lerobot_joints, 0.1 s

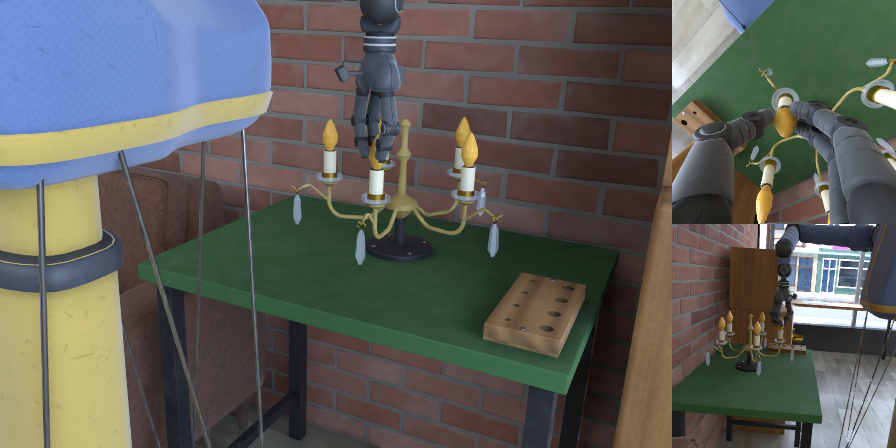R joints 100 33 -114 129 -71 -5 130, 548 -122 257, -1 -1 -100, 59 80 -2, 22, tips 0 -23 176, 15 17 177, -15 25 179. Torso joints 851. Base. Camera -544 -728 520, 80 51 -32, 54 -84 2
{"j1.pos": 99.8, "j2.pos": 33.3, "j3.pos": -114.1, "j4.pos": 129.4, "j5.pos": -71.2, "j6.pos": -4.8, "j7.pos": 130.0, "grip.pos": 14, "thumb_x.pos": 0.0, "thumb_y.pos": -23.4, "thumb_z.pos": 176.2, "index_x.pos": 15.2, "index_y.pos": 17.0, "index_z.pos": 177.0, "middle_x.pos": -15.2, "middle_y.pos": 25.4, "middle_z.pos": 179.1, "t1.pos": 850.7, "forward.pos": 0.0, "left.pos": 0.0, "turn_left.pos": 0.0}

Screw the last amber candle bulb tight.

{"j1.pos": 102.0, "j2.pos": 33.7, "j3.pos": -112.9, "j4.pos": 130.5, "j5.pos": -72.1, "j6.pos": -2.3, "j7.pos": 131.0, "grip.pos": 19, "thumb_x.pos": 0.0, "thumb_y.pos": -27.4, "thumb_z.pos": 176.2, "index_x.pos": 15.2, "index_y.pos": 21.0, "index_z.pos": 177.0, "middle_x.pos": -15.2, "middle_y.pos": 28.4, "middle_z.pos": 179.0, "t1.pos": 851.1, "forward.pos": 0.0, "left.pos": -0.1, "turn_left.pos": 0.0}
